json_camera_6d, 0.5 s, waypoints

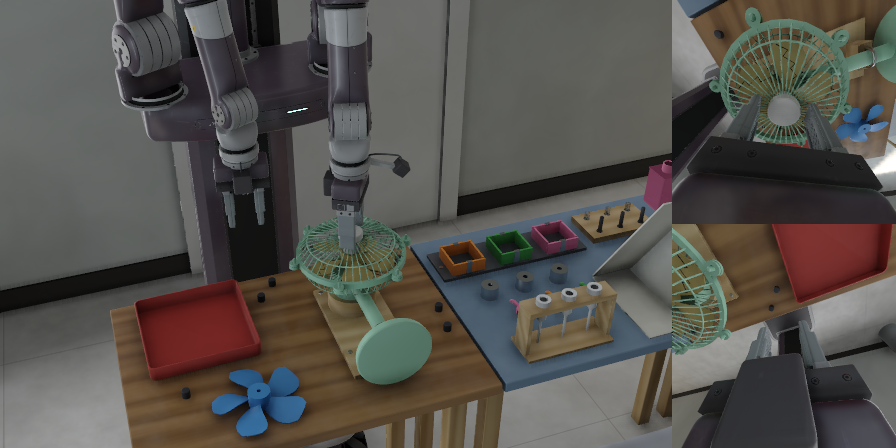R -166 -13 1574, 3 82 57, -99 10 -10, 42. L 28 11 1537, 2 82 57, -21 56 -80, 62. Base. Camera 1792, -3 -83 -56
{"right": {"position": [-0.166, -0.013, 1.574], "rotation": [0.143, 0.557, -0.818, -0.989, 0.103, -0.103], "gripper": 0.042}, "left": {"position": [0.028, 0.011, 1.537], "rotation": [0.978, 0.099, -0.185, -0.208, 0.561, -0.801], "gripper": 0.062}, "base": [0.000, 0.000, 0.000]}

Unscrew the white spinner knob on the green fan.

{"right": {"position": [-0.166, -0.013, 1.574], "rotation": [0.143, 0.557, -0.818, -0.989, 0.103, -0.103], "gripper": 0.042}, "left": {"position": [0.028, 0.009, 1.535], "rotation": [0.978, 0.098, -0.182, -0.205, 0.562, -0.801], "gripper": 0.032}, "base": [0.000, 0.000, 0.000]}
